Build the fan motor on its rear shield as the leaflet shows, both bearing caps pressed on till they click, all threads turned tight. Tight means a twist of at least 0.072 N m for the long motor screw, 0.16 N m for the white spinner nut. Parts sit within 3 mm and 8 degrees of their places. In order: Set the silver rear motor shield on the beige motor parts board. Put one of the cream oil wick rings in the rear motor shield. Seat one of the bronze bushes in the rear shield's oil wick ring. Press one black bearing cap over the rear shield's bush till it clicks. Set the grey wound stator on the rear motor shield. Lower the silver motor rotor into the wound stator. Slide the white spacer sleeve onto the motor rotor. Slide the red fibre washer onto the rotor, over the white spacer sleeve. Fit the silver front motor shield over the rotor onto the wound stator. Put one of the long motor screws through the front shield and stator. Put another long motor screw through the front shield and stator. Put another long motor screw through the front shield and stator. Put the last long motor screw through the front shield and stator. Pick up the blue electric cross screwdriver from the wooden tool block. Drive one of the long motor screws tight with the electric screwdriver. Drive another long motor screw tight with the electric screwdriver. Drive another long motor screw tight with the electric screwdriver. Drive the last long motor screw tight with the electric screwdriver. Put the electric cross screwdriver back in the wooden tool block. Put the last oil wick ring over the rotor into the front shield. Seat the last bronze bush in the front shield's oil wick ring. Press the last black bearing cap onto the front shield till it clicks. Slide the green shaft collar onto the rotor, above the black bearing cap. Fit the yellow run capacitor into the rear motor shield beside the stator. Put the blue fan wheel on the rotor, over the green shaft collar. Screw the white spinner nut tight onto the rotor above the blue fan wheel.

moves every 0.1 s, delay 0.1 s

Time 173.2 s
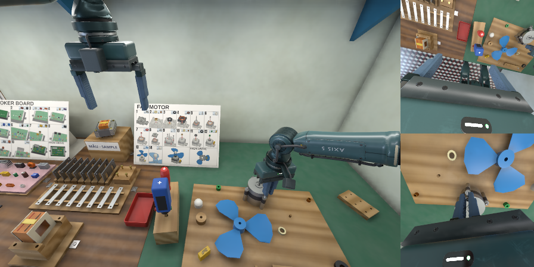C533 R559620341500600500402500480008e607537290 L457538336499600500600501495110e406495283

R501505500
R500504500
R500504500
R500504500
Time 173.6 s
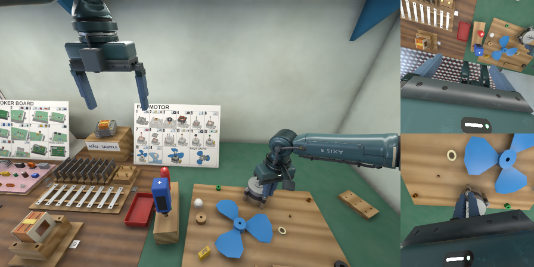C533 R559621341500600500402500480008e607538290 L457538336499600500600501495110e406495283

R500505500
R499505500
R500504500
R500504500
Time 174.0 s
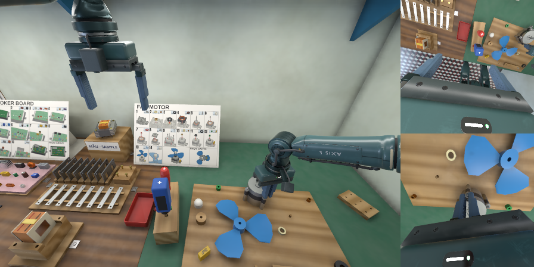C533 R559623341500600500402500480008e606539291 L457538336499600500600501495110e406495283

R500504500
R500504500
R500504500
R500504500
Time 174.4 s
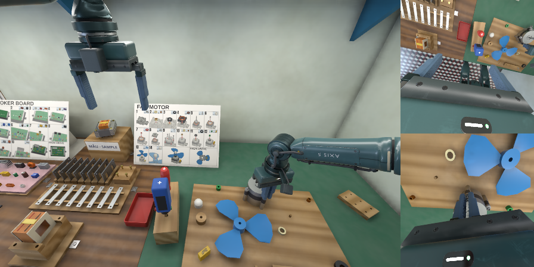C533 R559625341500600500402500480008e606540291 L457538336499600500600501495110e406495283

R500504500
R500504500
R500499500
hold
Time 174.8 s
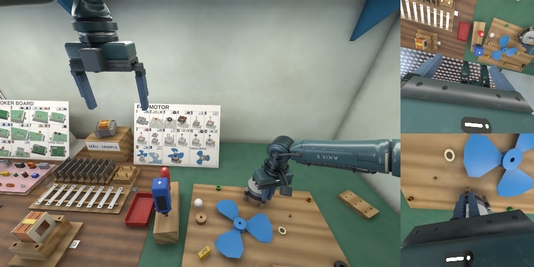C533 R559627341500600500402500480008e606541291 L457538336499600500600501495110e406495283

hold
hold
hold
hold
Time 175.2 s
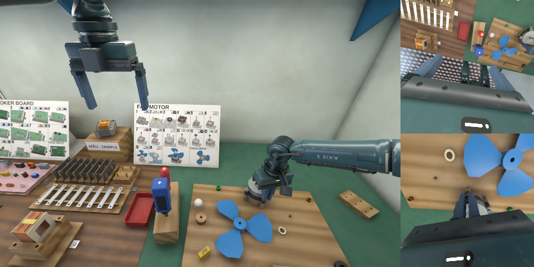C533 R559627341500600500402500480008e606541291 L457538336499600500600501495110e406495283

R500499500500500500510
hold
hold
hold
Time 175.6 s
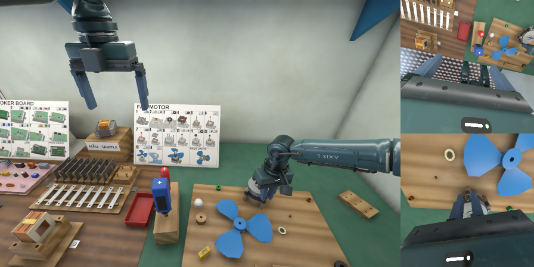C533 R559626341500600500402500480018e606541291 L457538336499600500600501495110e406495283

R500498500
R500490500
R501482497500502500500
R508483484500508500503
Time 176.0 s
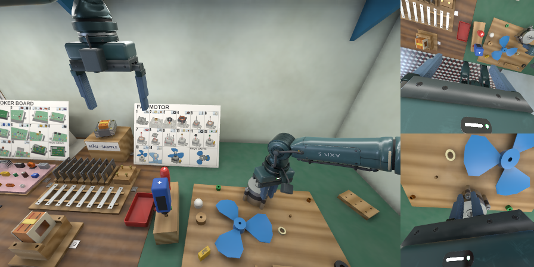C533 R559622341500600500402500481018e607539290 L457538336499600500600501495110e406495283

R515489470500515500500
R521497460500521500500
R523502453500525500500
R524505451500526500500
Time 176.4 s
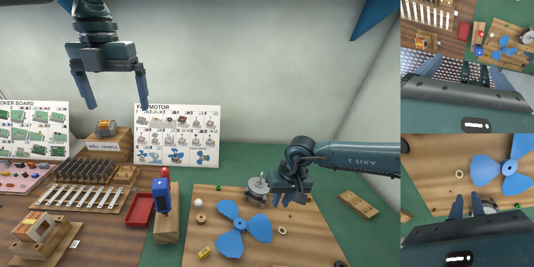C533 R567620325500600501400500510021e619537278 L457538336499600500600501495110e406495283

R524505451499526500500
R525505450499526500500e526501457
R525504450499526500500e524503452
R524505450500526500500
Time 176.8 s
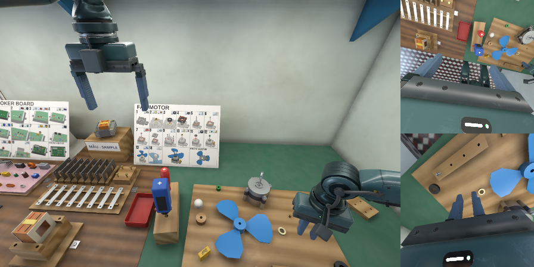C533 R576622306500600500409499542021e628538264 L457538336499600500600501495110e405495283

R522508455500524499500
R514513472499515499500
R507517487499506500500
R502514496499502500500
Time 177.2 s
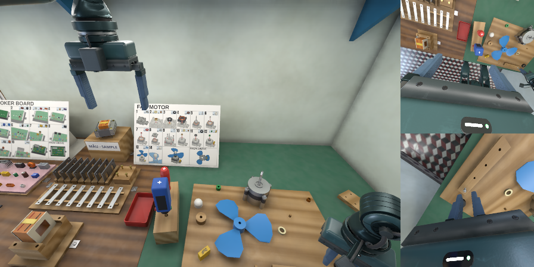C533 R584626290500600500425500567021e636542244 L457538336499600500600501495110e406495283

R501509499
R500504500
hold
R500500501
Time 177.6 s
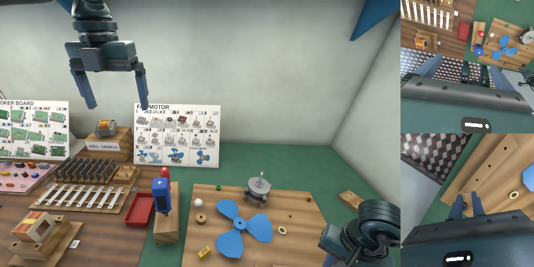C533 R584628290500600500426500567021e635542245 L457538336499600500600501495110e406495283

hold
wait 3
R499504498
R499508496
R499511497
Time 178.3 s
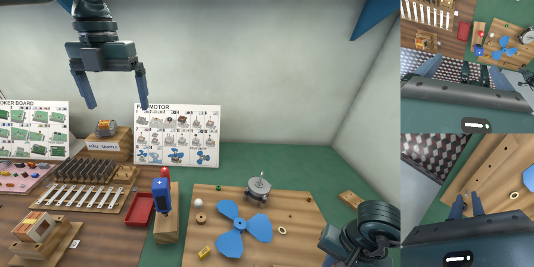C533 R584629290500600500426500567021e635542245 L457538336499600500600501495110e406495283

R500511499
R500508500
R500504500
hold
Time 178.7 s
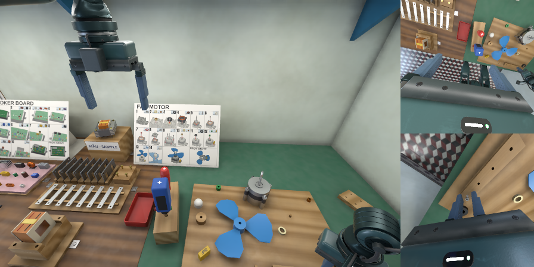C533 R583633289500600500426500567021e635543247 L457538336499600500600501495110e406495283

hold
R500500500500500500479
hold
hold
hold
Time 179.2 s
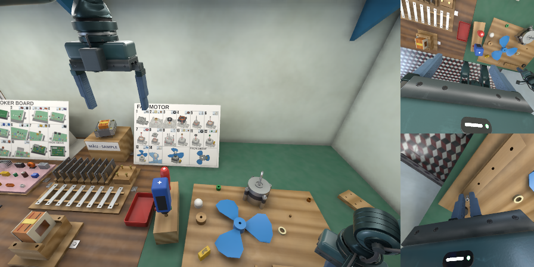C533 R583633289500600500426500567008e635543247 L457538336499600500600501495110e406495283

hold
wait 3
R500491499
R500481500
R499473502500503500500
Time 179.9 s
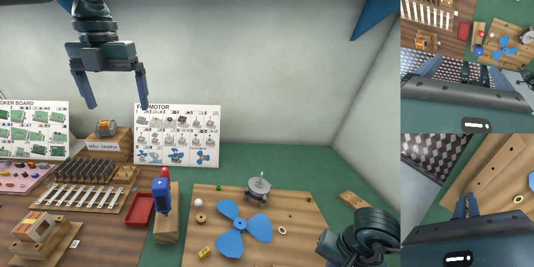C533 R584631289500600500426500567008e635542245 L457538336499600500600501495110e406495282

R498472506500508500500
R496480514500519500500
R494490522500529500500
R494495526500534500500
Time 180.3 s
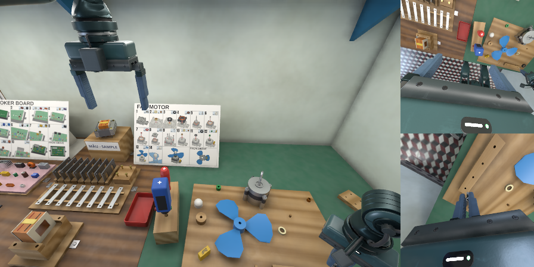C533 R583621292500600500436500577008e635541245 L457538336499600500600501495110e406495283

R494496527501535500500
R493496527501535499500
R493496526501535499500
R493495526501535500500
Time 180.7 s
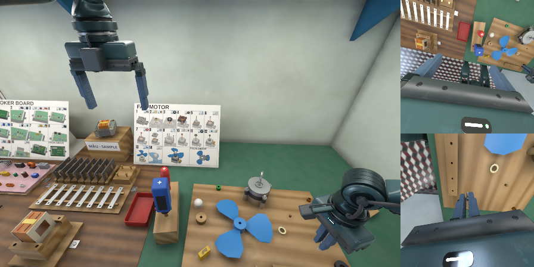C533 R580620303500600500483500598008e632540256 L457538336499600500600501495110e406495283

R494495526501535500500
R494495527501535500500
R494496526501535500500e489496520
R493496526501536500500
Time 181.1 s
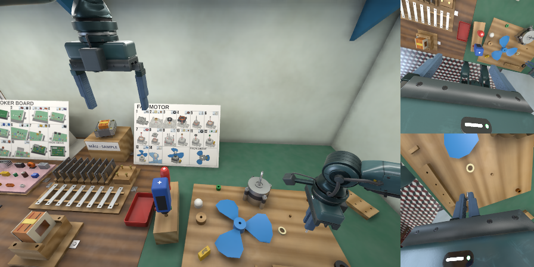C533 R577618315500600500534500594008e628540265 L457538336499600500600501495110e406495283

R494495526501535500500
R494495526500535500500
R494495527500535500500
R493496526501535500500
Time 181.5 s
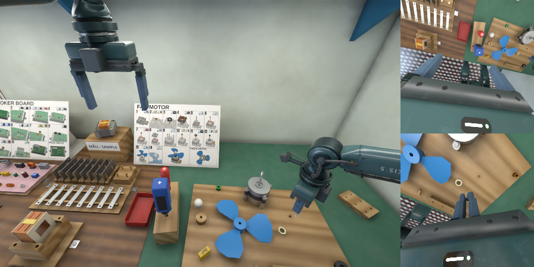C533 R575616326500600500577500564008e623539273 L457538336499600500600501495110e406495283

R493496526501535500500
R493495526500535500500e484495518
R494495526500535500500e484496517
R494495527501536499500
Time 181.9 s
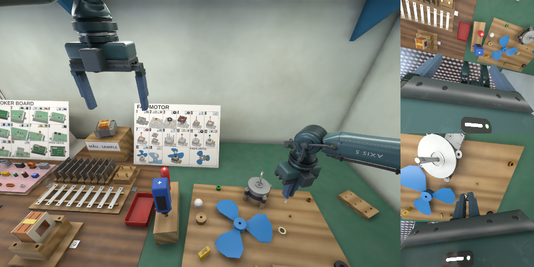C533 R572615337500600500599501516008e617539281 L457538336499600500600501495110e406495283

R493496526501535499500
R493495526501535500500
R494495526501535500500
R494495526500535500500
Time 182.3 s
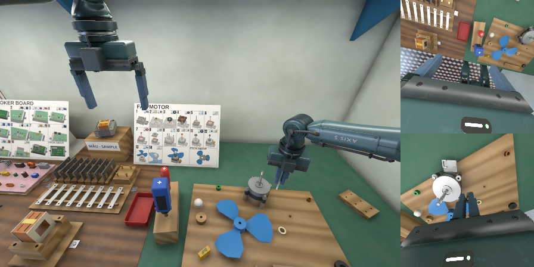C533 R569612349500600500593500464008e609539288 L457537336499600500600501495110e406495283

R493496526500535500500
R493496526501535500500
R493495526501535500500
R494495526501534500500
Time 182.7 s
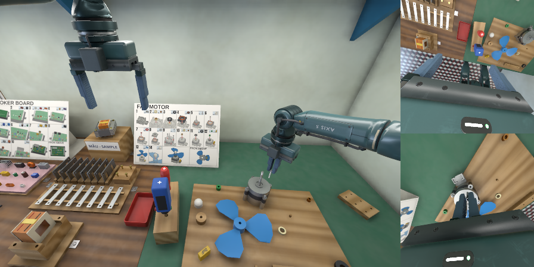C533 R566610362500600500557500418008e597540297 L457537336499600500600501495110e406495283

R494498523501532500500
R496507516500522500500
R498515507500509500500
R500514502
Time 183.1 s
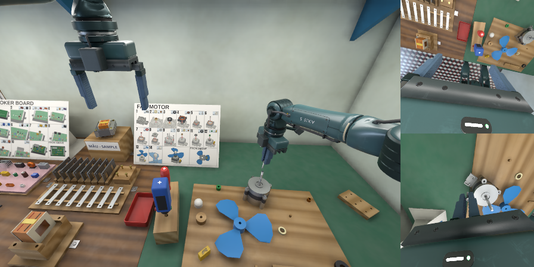C533 R564612370500600500521500402008e588543301 L457538336499600500600501495110e406495283

R501509501501501500500
hold
R500501500
hold
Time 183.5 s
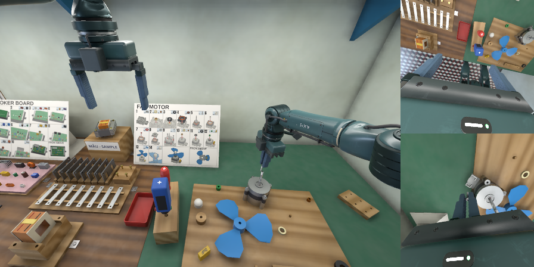C533 R564615370500600501520501402008e588544301 L457537336499600500600501495110e406495283

hold
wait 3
R503501492499500500500
R506503484
R510504476e528491488
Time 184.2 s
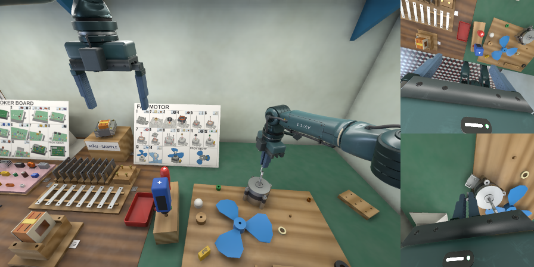C533 R565616368500600500520500402008e592543299 L457538336499600500600501495110e406495282

R511504472e530491485
R509506476
R506508484
R504508492
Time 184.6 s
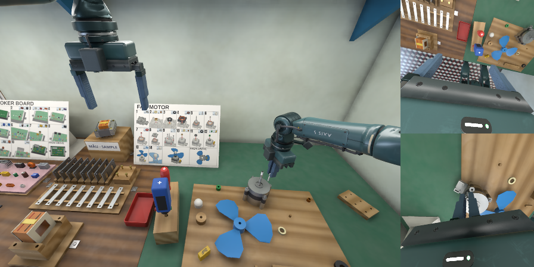C533 R569618358499600500520500402008e602541294 L457538336499600500600501495110e406495283

R502506498500500499500
R500504500
hold
hold
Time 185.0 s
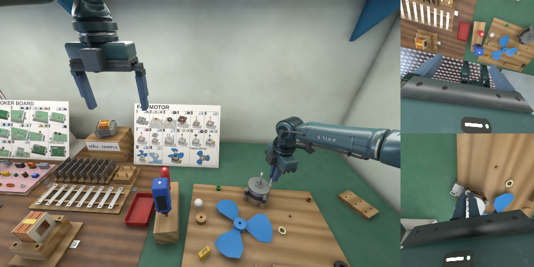C533 R569619357500600500520500402008e603542293 L457538336499600500600501495110e406495283

R500501500
R500499500
hold
R501499500
R501501500
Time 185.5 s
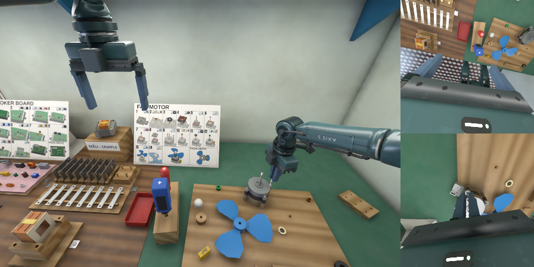C533 R569619357500600500520500402008e603541293 L457538336499600500600501495110e406495283

R500502500
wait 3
R500500500
R500499500
R499499500
R498499501
R498501501
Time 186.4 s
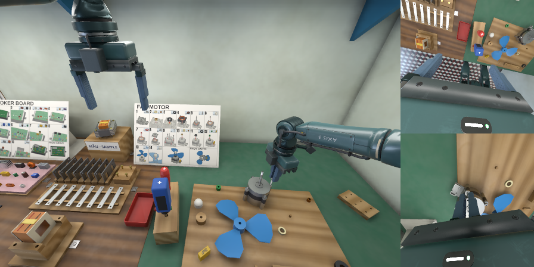C533 R569619357500600500520500402008e603541293 L457538336499600500600501495110e406495283

R499502500
R500502500
hold
R500501500
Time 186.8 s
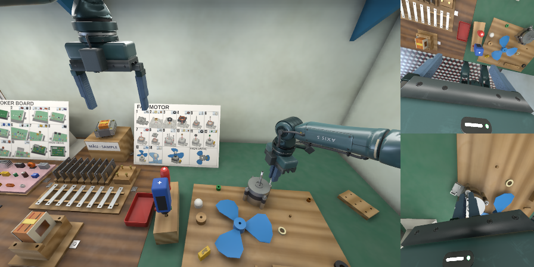C533 R569620357500600500520500402008e602542293 L457538336499600500600501495110e406495283

hold
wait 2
R500501500
R500502500
R500503500
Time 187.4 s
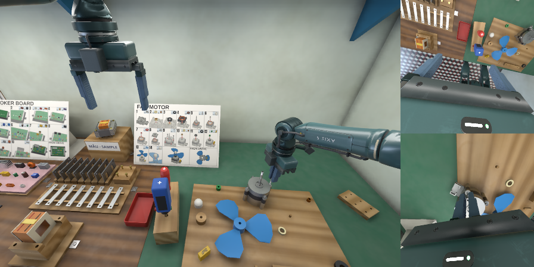C533 R569620357500600500520500402008e602542293 L457538336499600500600501495110e406495283

R500504500
R500504500
R500505500
R500505500
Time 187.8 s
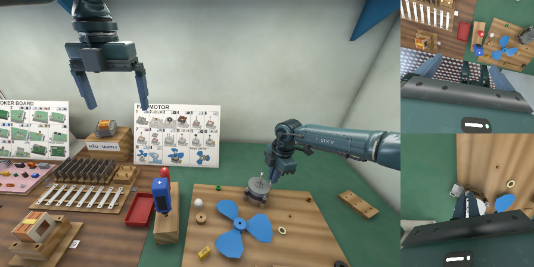C533 R569622357500600500520500402008e602543294 L457538336499600500600501495110e406495283

R500504500
R500504500
R500504500
R500504500
